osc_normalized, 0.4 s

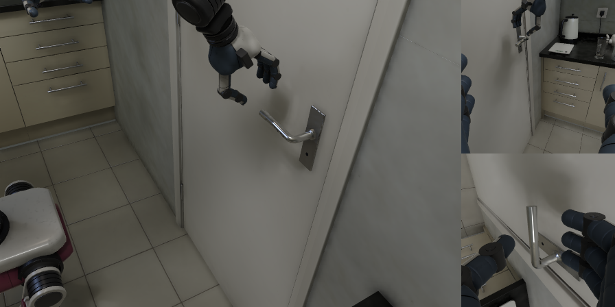R 671 -394 1097, 53 1 -85, 85 1 53, 46, tips 0 -33 145, 23 31 146, 0 31 146, -23 31 146. L 406 63 1152, 39 -92 -7, -92 -38 -9, 126, tips 0 76 145, 23 -74 147, 0 -74 147, -23 -74 147. Camera 247 -974 1517, 42 64 -64, 86 -50 6

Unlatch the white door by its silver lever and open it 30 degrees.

[0.131, -0.117, -0.280, 0.004, -0.089, -0.016, 0.27, 0.000, 0.000, 0.000, 0.000, 0.000, 0.000, 0.000, 0.000, 0.000, 0.000, 0.000, 0.000, 0.000, -0.001, 0.000, 0.000, 0.000, 0.000, -1.00, 0.000, 0.000, 0.000, 0.000, 0.000, 0.000, 0.000, 0.000, 0.000, 0.000, 0.000, 0.000]
